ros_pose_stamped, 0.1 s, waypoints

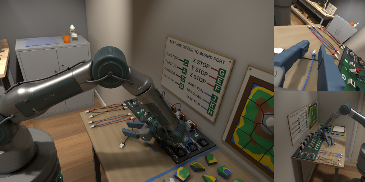R 472 190 44, -72 58 -37, 55 81 20, 32. Base. Camera 431 -500 628, 9 87 -49, 100 -8 5
pose: {position: {x: 0.4720, y: 0.1896, z: 0.0443}, orientation: {x: -0.192, y: -0.806, z: -0.242, w: 0.505}}
gripper: {position: 0.0318}
base: {forward: 0.0000, left: 0.0000, turn_left: 0.000}

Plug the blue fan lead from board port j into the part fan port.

pose: {position: {x: 0.4702, y: 0.1941, z: 0.0463}, orientation: {x: -0.201, y: -0.804, z: -0.238, w: 0.507}}
base: {forward: 0.0000, left: 0.0005, turn_left: 0.000}
